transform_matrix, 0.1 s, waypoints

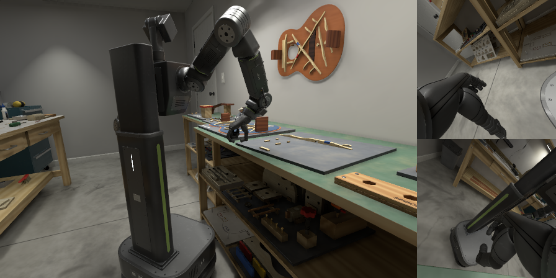R 45 -409 827, 0 0 -100, -54 84 0, 11, tips 14 22 90, 14 56 92, 5 36 62, -9 34 56, -18 33 50. L 128 289 435, 6 5 -100, -98 -21 -7, 81, tips 13 10 103, 18 -89 104, 3 -90 105, -11 -90 102, -24 -88 86. Base. Camera -726 -761 1035, 82 53 -22, 53 -85 -5
right matrix: -0.842 -0.539 0.000 0.045 -0.539 0.842 -0.003 -0.409 0.002 -0.003 -1.000 0.827; gripper: 0.011; thumb: 0.014 0.022 0.090; index: 0.014 0.056 0.092; middle: 0.005 0.036 0.062; ring: -0.009 0.034 0.056; little: -0.018 0.033 0.050
left matrix: 0.208 -0.976 0.058 0.128 -0.978 -0.205 0.045 0.289 -0.032 -0.066 -0.997 0.435; gripper: 0.081; thumb: 0.013 0.010 0.103; index: 0.018 -0.089 0.104; middle: 0.003 -0.090 0.105; ring: -0.011 -0.090 0.102; little: -0.024 -0.088 0.086
base: 0.000 0.000 0.000

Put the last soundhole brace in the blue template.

right matrix: -0.845 -0.535 0.002 0.045 -0.535 0.845 -0.002 -0.410 -0.001 -0.002 -1.000 0.826; gripper: 0.012; index: 0.015 0.057 0.091; middle: 0.005 0.037 0.062; ring: -0.009 0.033 0.055
left matrix: 0.208 -0.976 0.058 0.128 -0.978 -0.205 0.046 0.289 -0.033 -0.067 -0.997 0.436
base: -0.032 -0.035 0.105
